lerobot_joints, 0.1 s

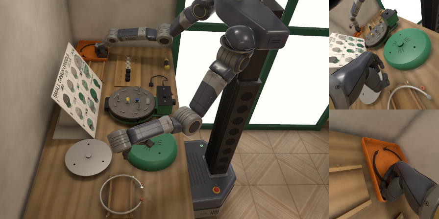R joints 40 45 -35 35 -1 -46 45, 594 -520 -1, 1 0 -100, 61 -79 0, 0, tips 20 34 106, 19 54 107, 6 45 62, -11 42 56, -22 42 51. L joints 32 48 -9 49 40 -116 -114, 497 338 120, 0 1 -100, 16 99 1, 7, tips 17 -31 107, 18 -63 108, 6 -43 74, -10 -40 66, -22 -39 60. Torso joints 665. Base. Camera 548 1085 1092, -18 -70 -69, -98 17 8
{"right_j1.pos": 39.5, "right_j2.pos": 45.3, "right_j3.pos": -34.5, "right_j4.pos": 34.8, "right_j5.pos": -1.4, "right_j6.pos": -46.1, "right_j7.pos": 45.5, "right_grip.pos": 0, "right_thumb_x.pos": 19.7, "right_thumb_y.pos": 34.5, "right_thumb_z.pos": 106.0, "right_index_x.pos": 19.0, "right_index_y.pos": 54.3, "right_index_z.pos": 106.9, "right_middle_x.pos": 6.4, "right_middle_y.pos": 45.4, "right_middle_z.pos": 62.4, "right_ring_x.pos": -10.5, "right_ring_y.pos": 42.5, "right_ring_z.pos": 56.0, "right_little_x.pos": -21.9, "right_little_y.pos": 41.6, "right_little_z.pos": 50.8, "left_j1.pos": 31.8, "left_j2.pos": 48.5, "left_j3.pos": -9.0, "left_j4.pos": 49.2, "left_j5.pos": 40.0, "left_j6.pos": -115.5, "left_j7.pos": -114.2, "left_grip.pos": 7, "left_thumb_x.pos": 17.4, "left_thumb_y.pos": -31.4, "left_thumb_z.pos": 106.7, "left_index_x.pos": 18.2, "left_index_y.pos": -62.6, "left_index_z.pos": 107.7, "left_middle_x.pos": 6.4, "left_middle_y.pos": -43.2, "left_middle_z.pos": 74.2, "left_ring_x.pos": -9.9, "left_ring_y.pos": -40.4, "left_ring_z.pos": 66.2, "left_little_x.pos": -21.6, "left_little_y.pos": -39.1, "left_little_z.pos": 59.7, "t1.pos": 665.4, "forward.pos": 0.0, "left.pos": 0.0, "turn_left.pos": 0.0}

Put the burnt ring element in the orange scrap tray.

{"right_j1.pos": 39.4, "right_j2.pos": 45.3, "right_j3.pos": -34.6, "right_j4.pos": 34.6, "right_j5.pos": -1.5, "right_j6.pos": -46.0, "right_j7.pos": 45.5, "right_grip.pos": 8, "right_thumb_x.pos": 19.7, "right_thumb_y.pos": 29.5, "right_thumb_z.pos": 107.0, "right_index_x.pos": 18.0, "right_index_y.pos": 62.3, "right_index_z.pos": 106.9, "right_middle_x.pos": 6.4, "right_middle_y.pos": 44.4, "right_middle_z.pos": 65.4, "right_ring_x.pos": -10.5, "right_ring_y.pos": 41.5, "right_ring_z.pos": 58.0, "right_little_x.pos": -21.9, "right_little_y.pos": 40.6, "right_little_z.pos": 51.8, "left_j1.pos": 31.8, "left_j2.pos": 48.5, "left_j3.pos": -8.9, "left_j4.pos": 49.2, "left_j5.pos": 40.1, "left_j6.pos": -115.5, "left_j7.pos": -114.2, "left_grip.pos": 7, "left_thumb_x.pos": 17.4, "left_thumb_y.pos": -31.3, "left_thumb_z.pos": 106.7, "left_index_x.pos": 18.1, "left_index_y.pos": -62.8, "left_index_z.pos": 107.8, "left_middle_x.pos": 6.0, "left_middle_y.pos": -43.3, "left_middle_z.pos": 73.6, "left_ring_x.pos": -9.9, "left_ring_y.pos": -40.4, "left_ring_z.pos": 65.6, "left_little_x.pos": -20.7, "left_little_y.pos": -39.0, "left_little_z.pos": 59.1, "t1.pos": 665.3, "forward.pos": 0.0, "left.pos": -0.1, "turn_left.pos": 0.0}
